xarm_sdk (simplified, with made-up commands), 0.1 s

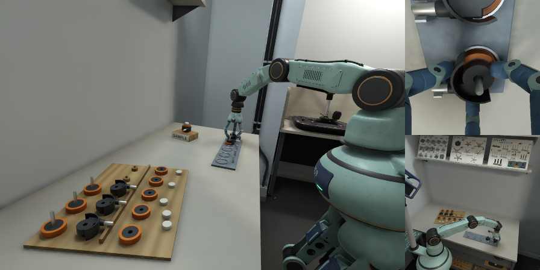R 444 -509 43, 0 1 -100, 86 -52 -1, 45, tips 0 -32 146, 26 15 146, -26 15 145. Base. Camera 340 711 391, 23 -93 -29, -96 -26 9
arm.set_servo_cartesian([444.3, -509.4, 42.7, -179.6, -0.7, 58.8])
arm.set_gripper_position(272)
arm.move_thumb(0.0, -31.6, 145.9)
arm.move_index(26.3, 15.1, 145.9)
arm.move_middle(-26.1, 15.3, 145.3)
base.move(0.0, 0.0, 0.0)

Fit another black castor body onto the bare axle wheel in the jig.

arm.set_servo_cartesian([444.4, -509.4, 43.2, -179.6, -0.7, 58.8])
arm.set_gripper_position(306)
arm.move_thumb(0.0, -35.6, 145.9)
arm.move_index(29.8, 16.6, 145.9)
arm.move_middle(-29.1, 17.4, 145.3)
